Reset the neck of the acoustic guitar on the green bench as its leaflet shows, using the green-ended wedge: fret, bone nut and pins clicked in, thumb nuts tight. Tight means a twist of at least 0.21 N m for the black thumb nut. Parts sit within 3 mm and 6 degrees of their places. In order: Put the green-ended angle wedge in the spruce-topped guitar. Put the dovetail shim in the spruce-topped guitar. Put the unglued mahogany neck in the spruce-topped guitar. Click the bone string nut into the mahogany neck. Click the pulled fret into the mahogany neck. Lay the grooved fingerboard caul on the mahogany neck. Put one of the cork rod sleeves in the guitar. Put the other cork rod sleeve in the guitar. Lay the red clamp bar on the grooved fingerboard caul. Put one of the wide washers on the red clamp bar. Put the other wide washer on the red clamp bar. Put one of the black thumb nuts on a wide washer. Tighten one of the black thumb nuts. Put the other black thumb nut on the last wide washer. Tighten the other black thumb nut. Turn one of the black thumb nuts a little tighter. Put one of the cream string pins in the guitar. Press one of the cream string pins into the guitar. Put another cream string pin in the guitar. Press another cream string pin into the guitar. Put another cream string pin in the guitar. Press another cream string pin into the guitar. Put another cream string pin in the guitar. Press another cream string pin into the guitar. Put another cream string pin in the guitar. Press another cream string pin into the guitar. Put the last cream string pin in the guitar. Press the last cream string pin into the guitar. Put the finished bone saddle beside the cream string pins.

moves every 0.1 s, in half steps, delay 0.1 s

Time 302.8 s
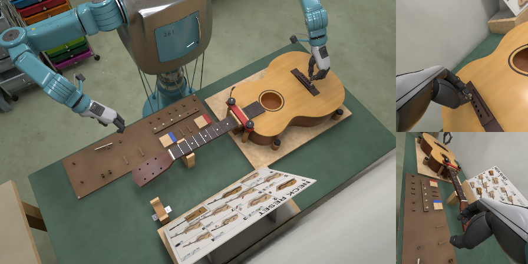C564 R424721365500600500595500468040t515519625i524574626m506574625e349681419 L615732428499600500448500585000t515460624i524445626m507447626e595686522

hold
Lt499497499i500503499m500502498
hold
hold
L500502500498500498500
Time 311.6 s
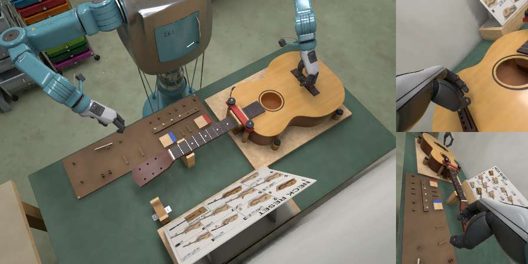C564 R424721365500600500595500468040t515519625i524574626m506574625e349681419 L598731421500600500454500589011t515466624i524440625m507440625e595688515

L395490482500512502500
L395492480502512502500t500501500i500498500m500499500
L395490480502512500500i500499500m500499500
L393492480500512500500t500502500i500498500m500498500
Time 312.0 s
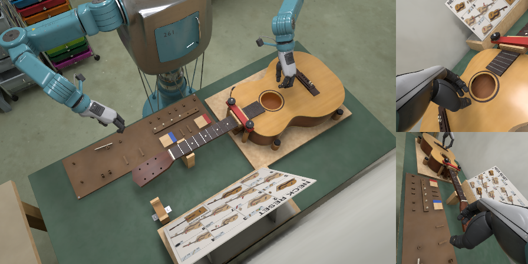C564 R424721365500600500595500468040t515519625i524574626m506574625e349681419 L575729417500600500462500592013t515467625i524439625m507439625e595690505

L395492480500512500500i500499500
L395490482500512502500i500499500e483504429
L395490480500512502500t500501500e479500424
L395490480500512500500i500499500m500499500
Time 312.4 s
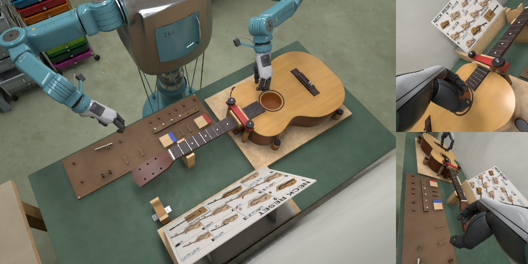C564 R424721365500600500595500468040t515519625i524574626m506574625e349681419 L553727414500600500470500595016t515469625i524438625m507437625e591691491

L395492480500512500500
L395496480500512500500
L399510483500510500500
L403528483500510500500
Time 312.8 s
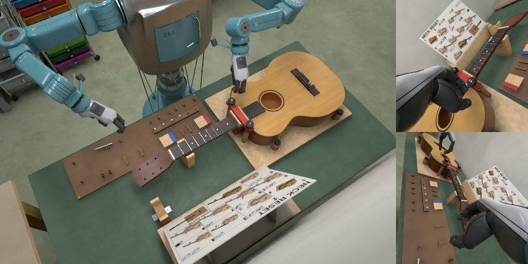C564 R424721365500600500595500468040t515519625i524574626m506574625e349681419 L530726410500600500478500598018t515469625i524437625m507437625e582694473

L407546483500510502500e448526442
L411554483500510502500
L413558484500510500500
L411560485500510500500
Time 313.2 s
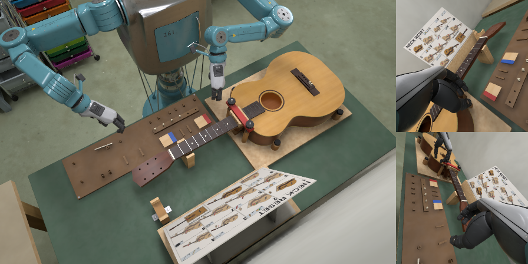C564 R424721365500600499595500468040t515519625i524574626m506574625e349681419 L511735406500600500485500599018t515469625i524437625m507436625e570700462

L411558485500510500500
L413558486500510500500
L415556486498510500500e436526469
L421552486498510502500e440522476
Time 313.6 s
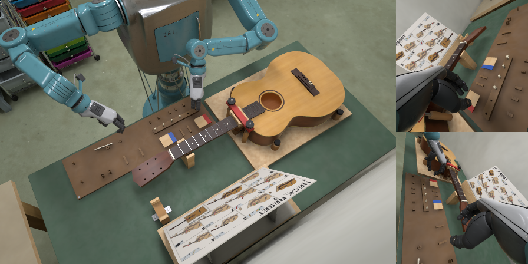C564 R424721365500600500595500468040t515519625i524574626m506574625e349681419 L494746404500600501491499600018t515469625i524437625m507436625e560706456

L437542487500508502500e451518482
L456530493
L478516496500502500500
hold
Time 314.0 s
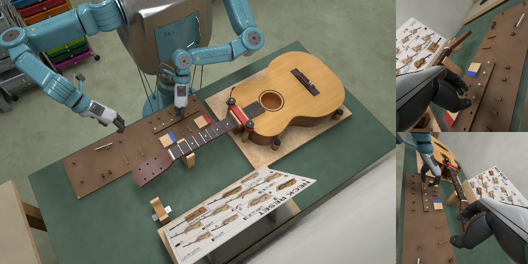C564 R423721365500600500595500468040t515519625i524574626m506574625e349681419 L480756401500600501497499600018t515469625i524437625m507436625e548710451

hold
hold
hold
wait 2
L500518500498500500500
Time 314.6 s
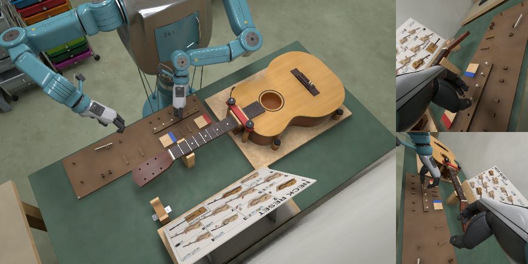C564 R424721365500600500595500468040t515519625i524574626m506574625e349681419 L479756401500600501497499600018t515469625i524437625m507436625e548710451

L500536500t500497500i500503500m500503500
L500540500t500496499i499501500m500501500
L500532500t500495499i499502500m500502500
L500518500t500499500
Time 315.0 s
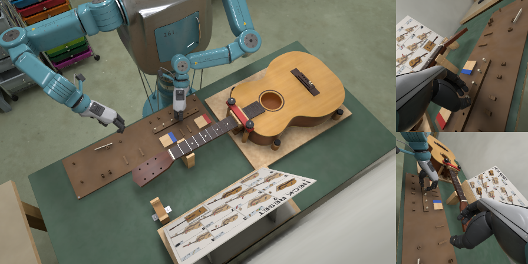C564 R424721365500600500595500468040t515519625i524574626m506574625e349681419 L479763401500600500497500600013t515466624i523438625m507438625e547714453

Lt500497499i500502499m500502499
Lt500501500i501501500m500501500
Lt500498500i500501500m500502500
Lt500501501i500500501
Lt500497500i500504500m500504500
Lt500499500i500501500m500501500
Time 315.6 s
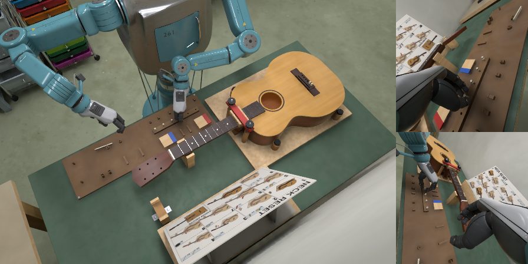C564 R424721365500600500595500468040t515519625i524574626m506574625e349681419 L479764401500600500497500600010t515465624i523440625m507441625e547714454

Lt500497499i500502499m500502499
Lt500501500m499500500
Lt500498500i500502500m500502500
Lt500498500
hold
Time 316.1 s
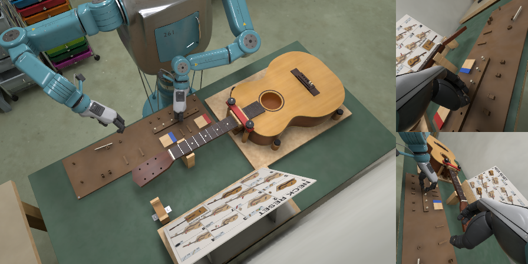C564 R424721365500600500595500468040t515519625i524574626m506574625e349681419 L479764401500600500497500600004t515462624i524443625m507443625e547714454

Lt500500501
Lt500499500i500501500m500501500
Lt500498499m500502499
Lt500497499i500502500
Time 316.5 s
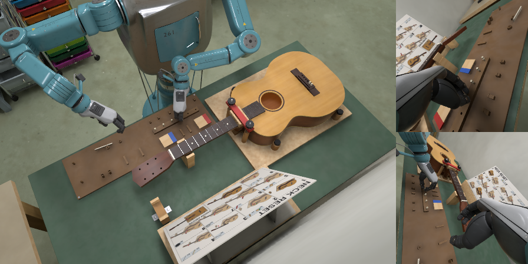C564 R424721365500600500595500468040t515519625i524574626m506574625e349681419 L479764401500600500497500600002t515461624i524444625m507444625e547714454

Lt500497499
L500498500
L500488500
L500478500
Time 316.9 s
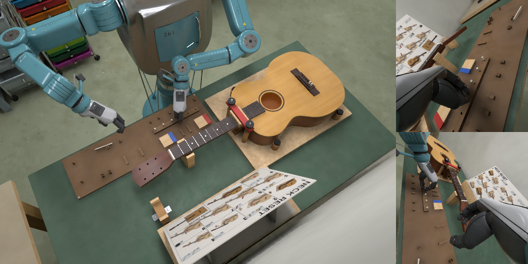C564 R424721365500600500595500468040t515519625i524574626m506574625e349681419 L479763401500600500497500600001t516460624i524445625m507445624e547714453

L500470500
L500470500
L500480500
hold
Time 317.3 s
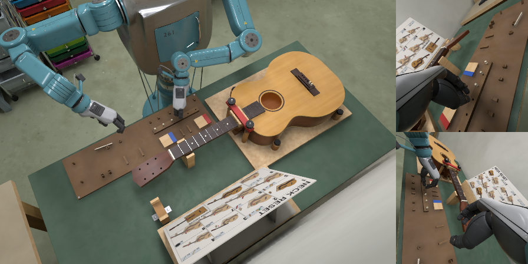C564 R424721365500600500595500468040t515519625i524574626m506574625e349681419 L479758401500600500497500600001t516460624i524445625m507445624e548712452

hold
hold
L518488503e518488503
L537474509500496500500e535482509
L563462515500492500500e555480518
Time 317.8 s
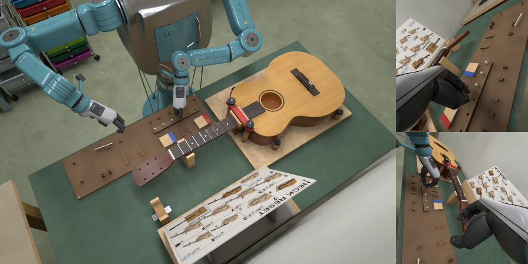C564 R423721365500600500595500468040t515519625i524574626m506574625e349681419 L482756401500600500497500600001t516460624i524445625m507445624e551710453

L579456518500492500500e566478527
L589452520500490500500e574474533
L591452521500490500500e571470539
L593450521502490500500e569468543
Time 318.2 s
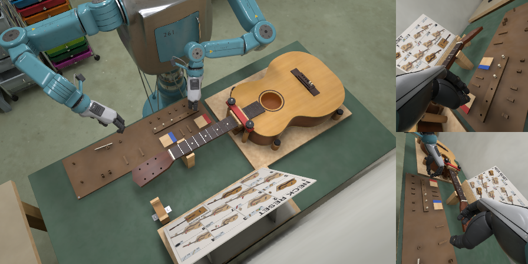C564 R424721365500600500595500468040t515519625i524574626m506574625e349681419 L499746405500600499490501600001t516460624i524445625m507445624e566705460

L593448521502490500500e565466549
L593452521502488500500e562468553
L593456521500488500500m500501500e558468558
L597470523500490498500e555472568
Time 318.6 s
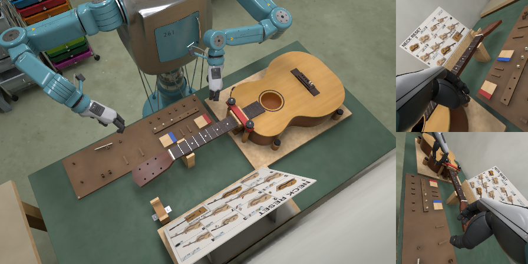C564 R424721365500600500595500468040t515519625i524574626m506574625e349681419 L518736410499600499482500598001t516460624i524445625m507445624e580698471

L601480523500490498500
L605488524502488500500
L605492524502488500500
L605494524500488500500
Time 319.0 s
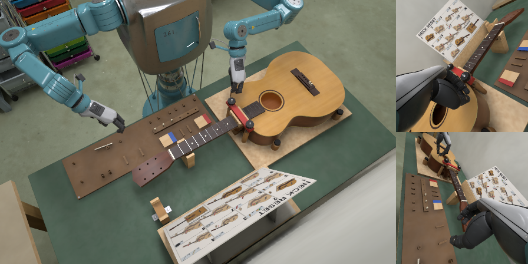C564 R424721365500600500595500468040t515519625i524574626m506574625e349681419 L537732414500600500475500597001t516460624i524445625m507445625e588694484

L603496524500488500500
L605496524500488500500i499502499e520476580
L605494524500488498500e517474575
L605494524500488498500
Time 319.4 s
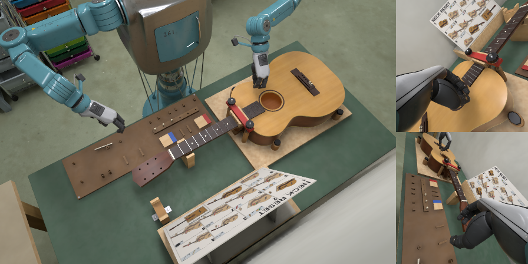C564 R424721365500600500595500468040t515519625i524574626m506574625e349681419 L562730419499600500466500594000t515460624i523445625m507445625e595689506

L605494524500488500500i500501500
L605494524500488500500
L605494524500488500500
L603494524500488500500i500501499
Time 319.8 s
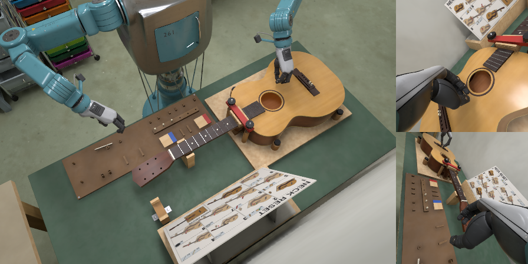C564 R424721365500600500595500468040t515519625i524574626m506574625e349681419 L585729424500600500458500591000t515460624i524445625m507445625e595686518

L603496524500488500500
L601498523500488498500
L593502523500488498500
L565512515500492500500
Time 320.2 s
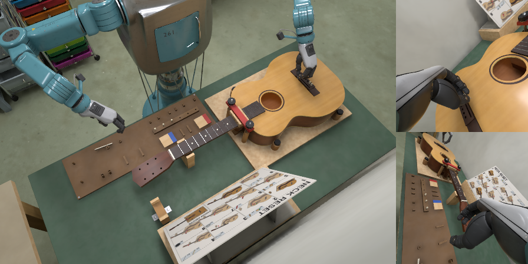C564 R424721365500600500595500468040t515519625i524574626m506574625e349681419 L606728429500600500450500587000t515460624i524445625m507445625e595684524

L535524509500496500500
L514520503
hold
L500500500t500499500
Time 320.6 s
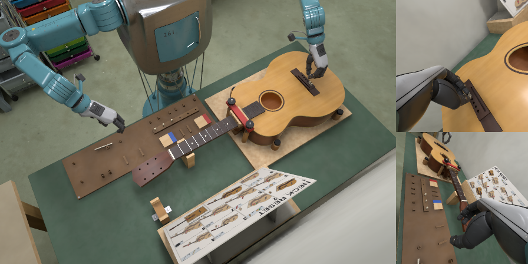C564 R424721365500600500595500468040t515519625i524574626m506574625e349681419 L613732431499600500448500585000t515460624i524445625m507445625e595685524

hold
Lm499502500
hold
Lt500498499m500501500
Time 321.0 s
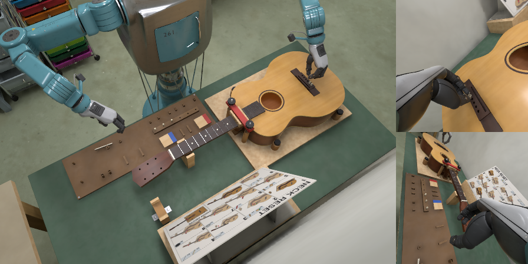C564 R424721365500600500595500468040t515519625i524574626m506574625e349681419 L613732431500600500448500585000t515461624i524445625m506445625e595685524

hold
hold
L500500500500500498500
L500502500498500496500
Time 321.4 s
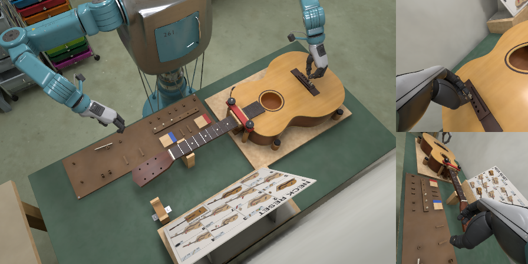C564 R424721365500600500595500468040t515519625i524574626m506574625e349681419 L613732431500600500448500585000t515460624i524445625m507445625e595685524

L500504500498498494500
hold
L500502498500500496500
L500504498500500494500
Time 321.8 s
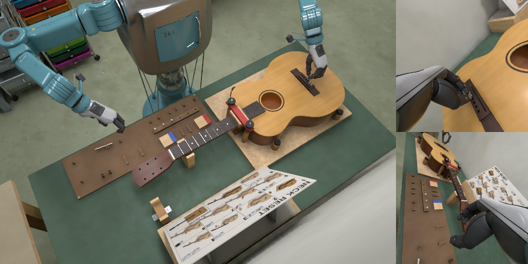C564 R424721365500600500595500468040t515519625i524574626m506574625e349681419 L614732431503600499447502585000t515460624i524445625m507445625e595685525

L500508500
L500510500
L500510500500500498500
L500508500
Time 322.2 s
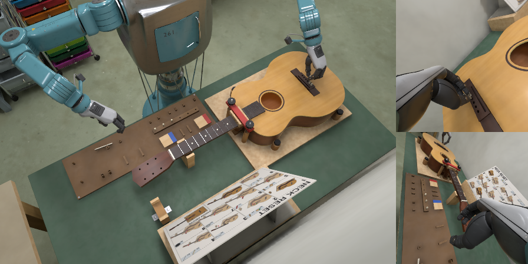C564 R424721365500600500595500468040t515519625i524574626m506574625e349681419 L614734430506600499447504585000t515460624i524445625m507445625e595686525

L500508500e500496502
L500508500e500496502
Le500498502
hold
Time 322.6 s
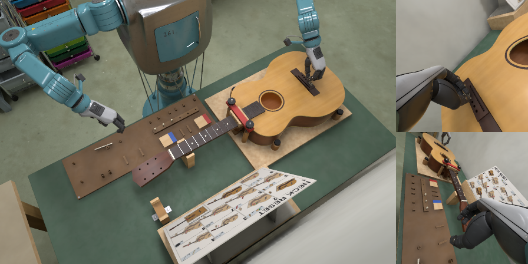C564 R424721365500600500595500468040t515519625i524574626m506574625e349681419 L614735430506600499448504585000t515460624i524445625m507445625e595685525

hold
L500504500
L500510500
L500514500
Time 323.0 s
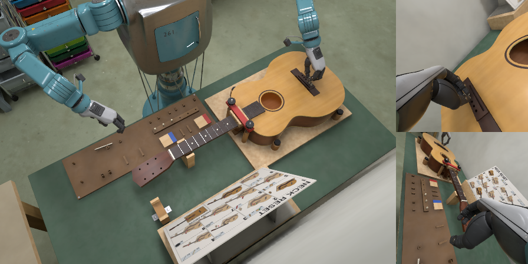C564 R423721365500600500595500468040t515519625i524574626m506574625e349681419 L614736430506600499448504585000t515460624i524445625m507445625e595686525

L500514500
Lt500499500
Lt500501500i500499500m500499500
hold
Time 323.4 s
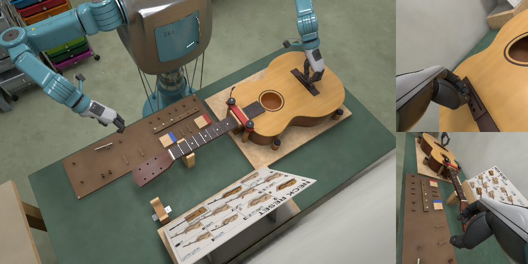C564 R424721365500600500595500468040t515519625i524574626m506574625e349681419 L614738430507600499448504585000t515460624i524445625m507446625e595686525

hold
L500500500
L500496500t500502500i500498500m500498500
L502484496500500502500m500497500
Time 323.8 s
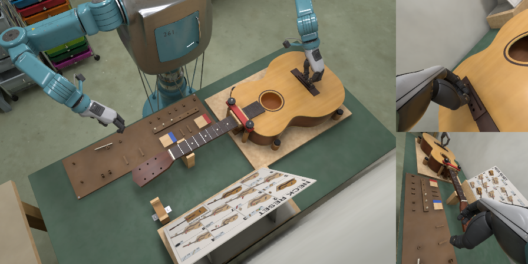C564 R424721365500600500595500468040t515519625i524574626m506574625e349681419 L614738430506600499448504585002t515461624i524444625m507445625e595686525

L507472492500500504500t500501500i500498500
L511478485499500508500t500501500m500498500
L513492481501500510500t500501500
L509500487501500508500t500502501
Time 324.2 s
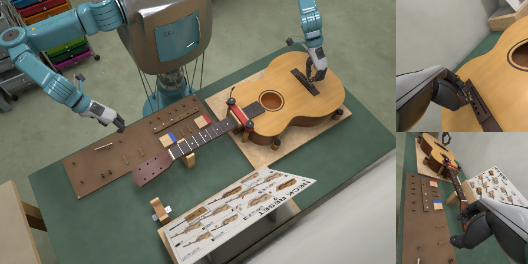C564 R423721365500600500595500468040t515519625i524574626m506574625e349681419 L615734428502600499447502585006t515463624i524442625m507442625e595686521

Li500499501
L500506500
L500512500t500501500
L500516500
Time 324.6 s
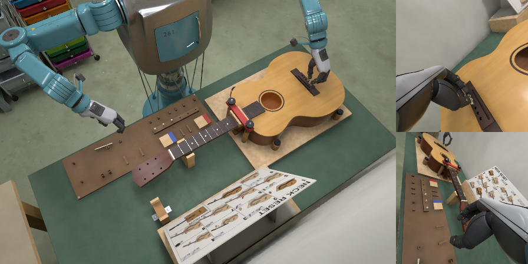C564 R423721365500600500595500468040t515519625i524574626m506574625e349681419 L616735427500600500447500585008t515465624i524441626m507441625e595686521

L500516500
L500520500
L500522500
L500518500
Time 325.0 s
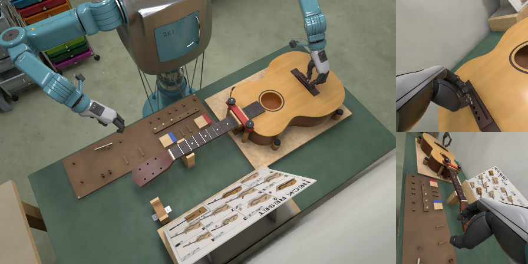C564 R423721365500600499595500468040t515519625i524574626m506574625e349681419 L616737427500600500447500585010t514466624i524441626m507441625e595687520

Lt501499500
hold
Lt502499500
hold
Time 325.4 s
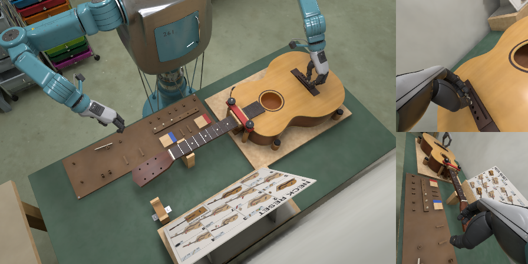C564 R423721365500600499595500468040t515519625i524574626m506574625e349681419 L616737427500600500447500585010t514466624i524441626m507441625e595687520

hold
L500496500
L494478498500502500500
L467468492500506500500
L435472487500510500500t500501500i500499499m500499500
L409482479500514500500t499501500i500499499e503492490
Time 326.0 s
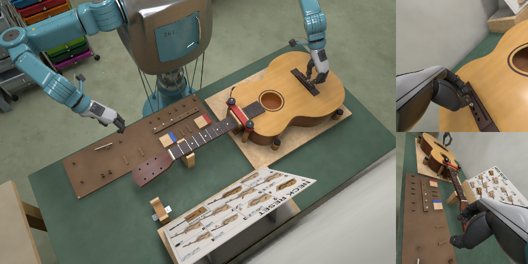C564 R424721365500600500595500468040t515519625i524574626m506574625e349681419 L611733426500600500450500587009t516465624i524441626m507441625e595686520

L397488476500516500500t499502500i500498500m500498500e502500478
L392490474500518500500e502504472
L389490476500518500500t500502500m500498500
L391490476500516500500
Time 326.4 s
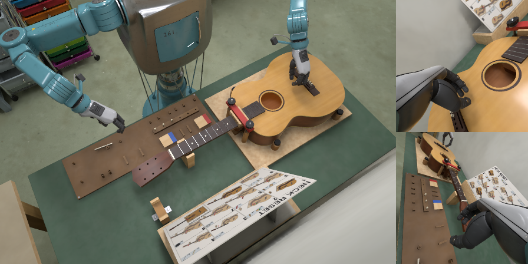C564 R424721365500600500595500468040t515519625i524574626m506574625e349681419 L589730421500600500461500592012t515467624i524439625m507440625e596686514

L391490476500516502500i500499500
L392490474500518502500t500501500
L392490474500518500500t500501500m500499500
L391490476500518500500i500499500
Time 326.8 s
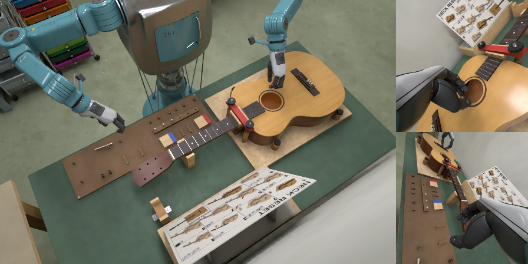C564 R424721365500600500595500468040t515519625i524574626m506574625e349681419 L566728416500600499472500596014t515468624i524438625m507438625e594689502

L391490476502516500500t500502500i500499500m500498500e484502423
L393490476500516500500i500499500e478502420
L392492474500518500500t500501500e472502418
L391496476500518502500
